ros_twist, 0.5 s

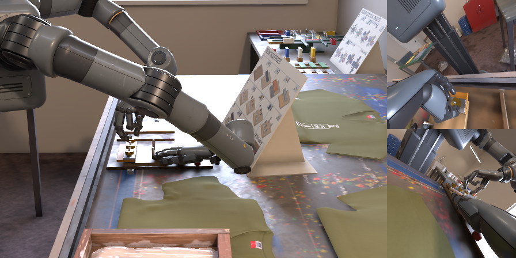R 480 -103 -23, -18 27 -95, -54 78 32, 28, tips 58 103 74, 33 143 96, 6 153 101, -22 144 97. L 382 68 68, -1 0 -100, 93 37 -1, 25, tips 17 -26 123, 25 -67 125, 6 -67 124, -13 -40 67. Base. Camera -84 -1615 657, 35 88 -32, 93 -37 0

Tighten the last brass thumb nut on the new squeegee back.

right_twist: {linear: {x: 0.000, y: 0.000, z: 0.000}, angular: {x: 0.00, y: 0.00, z: 0.00}}
right_gripper: {position: 0.027}
right_thumb: {thumb_x: 0.000, thumb_y: 0.000, thumb_z: 0.000}
right_index: {index_x: 0.000, index_y: 0.000, index_z: 0.000}
right_middle: {middle_x: 0.000, middle_y: 0.000, middle_z: 0.000}
right_ring: {ring_x: 0.000, ring_y: 0.000, ring_z: 0.000}
left_twist: {linear: {x: 0.007, y: -0.001, z: -0.024}, angular: {x: 0.00, y: -0.01, z: -0.04}}
left_gripper: {position: 0.004}
left_thumb: {thumb_x: 0.001, thumb_y: -0.014, thumb_z: -0.002}
left_index: {index_x: 0.000, index_y: 0.016, index_z: -0.002}
left_middle: {middle_x: 0.000, middle_y: 0.014, middle_z: -0.002}
left_ring: {ring_x: 0.000, ring_y: 0.000, ring_z: 0.000}
cmd_vel: {linear: {x: 0.000, y: 0.000}, angular: {z: 0.000}}
